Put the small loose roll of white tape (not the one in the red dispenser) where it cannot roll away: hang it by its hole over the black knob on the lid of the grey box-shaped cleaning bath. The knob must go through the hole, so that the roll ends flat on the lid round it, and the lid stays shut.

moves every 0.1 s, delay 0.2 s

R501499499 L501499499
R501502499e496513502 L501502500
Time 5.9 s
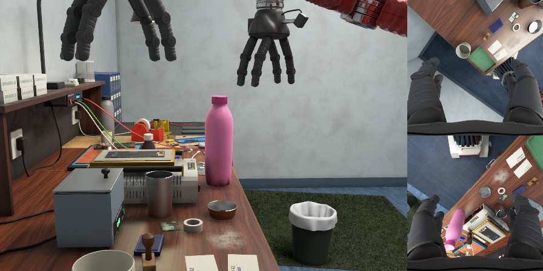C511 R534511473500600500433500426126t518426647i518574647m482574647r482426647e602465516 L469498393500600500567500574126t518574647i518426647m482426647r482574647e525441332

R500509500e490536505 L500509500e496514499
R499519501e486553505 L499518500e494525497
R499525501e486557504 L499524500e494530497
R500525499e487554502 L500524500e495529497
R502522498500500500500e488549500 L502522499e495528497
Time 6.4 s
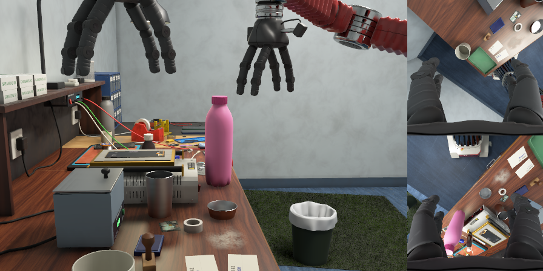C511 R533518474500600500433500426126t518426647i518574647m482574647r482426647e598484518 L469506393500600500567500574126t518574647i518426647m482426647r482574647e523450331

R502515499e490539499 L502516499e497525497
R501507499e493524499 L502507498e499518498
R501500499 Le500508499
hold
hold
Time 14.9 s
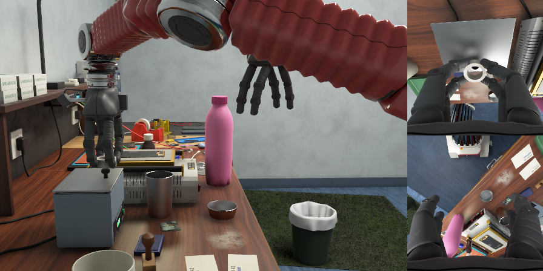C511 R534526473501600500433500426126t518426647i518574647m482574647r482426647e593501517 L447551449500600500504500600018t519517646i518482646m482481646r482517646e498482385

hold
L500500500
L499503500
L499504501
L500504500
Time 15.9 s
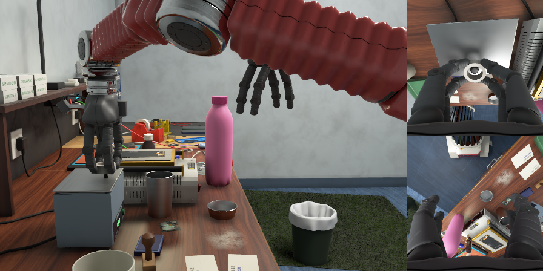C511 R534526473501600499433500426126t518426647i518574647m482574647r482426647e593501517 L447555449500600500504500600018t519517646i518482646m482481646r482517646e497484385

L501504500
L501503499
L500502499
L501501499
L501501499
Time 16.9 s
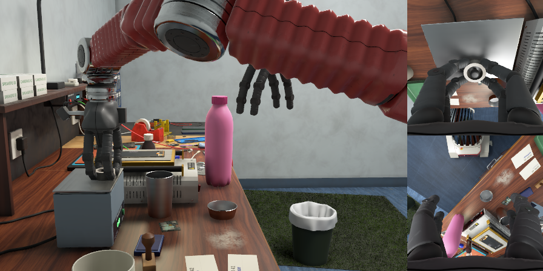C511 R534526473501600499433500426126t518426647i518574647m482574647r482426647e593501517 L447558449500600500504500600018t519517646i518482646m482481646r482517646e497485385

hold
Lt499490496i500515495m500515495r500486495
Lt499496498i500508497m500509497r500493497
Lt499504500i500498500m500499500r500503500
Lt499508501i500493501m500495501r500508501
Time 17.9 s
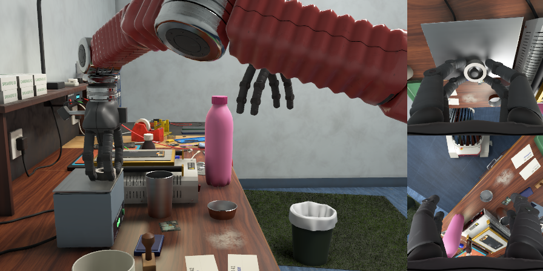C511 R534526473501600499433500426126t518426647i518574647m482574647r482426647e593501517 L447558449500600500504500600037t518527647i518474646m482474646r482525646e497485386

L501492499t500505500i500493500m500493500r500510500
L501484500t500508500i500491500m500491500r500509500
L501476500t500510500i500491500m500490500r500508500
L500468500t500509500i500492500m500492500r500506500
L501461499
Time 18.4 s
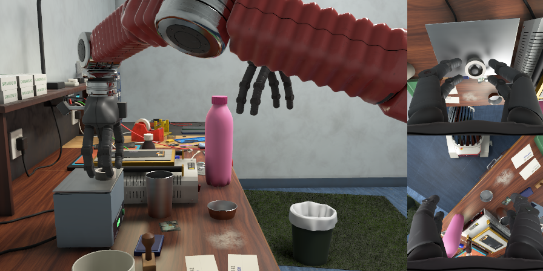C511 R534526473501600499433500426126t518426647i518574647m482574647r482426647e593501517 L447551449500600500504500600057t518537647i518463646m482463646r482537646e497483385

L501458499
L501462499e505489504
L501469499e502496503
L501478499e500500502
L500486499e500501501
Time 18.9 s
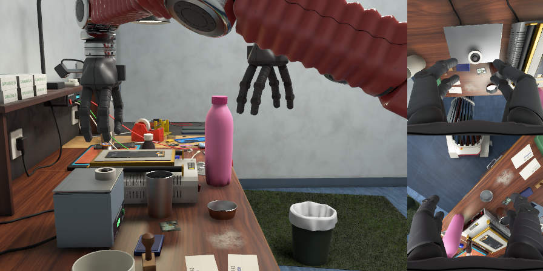C511 R534526473501600499433500426126t518426647i518574647m482574647r482426647e593501517 L447534449500600500504500600065t518540647i518460646m482460646r482540646e500477387

hold
L501497500
hold
hold
L501499499
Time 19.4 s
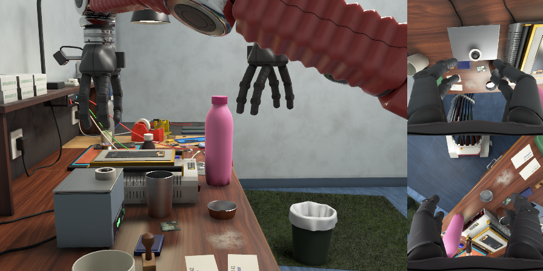C511 R534526473501600499433500426126t518426647i518574647m482574647r482426647e593501517 L447530449500600500504500600065t518540647i518460646m482460646r482540646e500477387

hold
hold
hold
hold
hold
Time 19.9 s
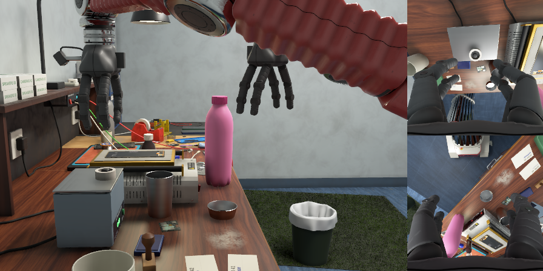C511 R534526473501600499433500426126t518426647i518574647m482574647r482426647e593501517 L447530449500600500504500600065t518540647i518460646m482460646r482540646e500477387

hold
hold
hold
hold
hold
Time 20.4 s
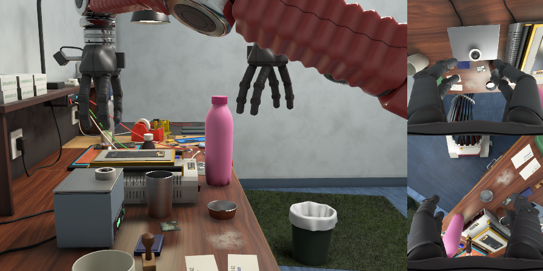C511 R534526473501600499433500426126t518426647i518574647m482574647r482426647e593501517 L447530449500600500504500600065t518540647i518460646m482460646r482540646e500477387

done
